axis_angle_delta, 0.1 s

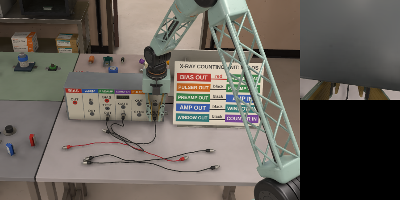R 421 -614 58, 0 -6 -100, -100 -2 0, 27. Camera 432 692 1087, 1 -81 -58, -100 -2 2

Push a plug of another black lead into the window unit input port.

position: -0.1 0.1 0.2; rotation: -0.57 0.48 -0.67 0.1
